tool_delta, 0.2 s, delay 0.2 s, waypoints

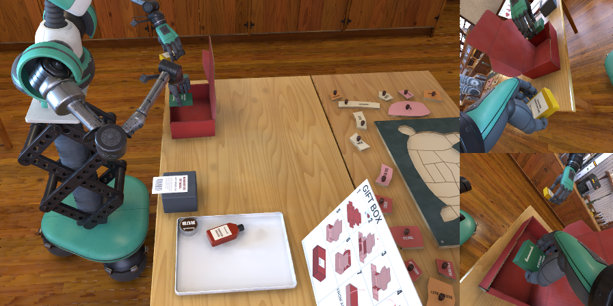R -199 958 1395, 18 98 1, -11 0 99, 51, tips 15 14 125, 21 80 126, 4 80 125, -13 80 122, -28 90 109. L -271 959 1733, 13 99 10, -56 0 83, 48, tips 15 -14 124, 21 -76 125, 4 -77 126, -12 -77 121, -27 -90 109. Base. Camera 1892, 0 66 75, 100 1 0

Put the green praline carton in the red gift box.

R469499546500500500486t500511499i500494500m500497499r500499500l500500500 L500499499501500500485t500489499i500507499m500503499r500501500l500500500 B500501500
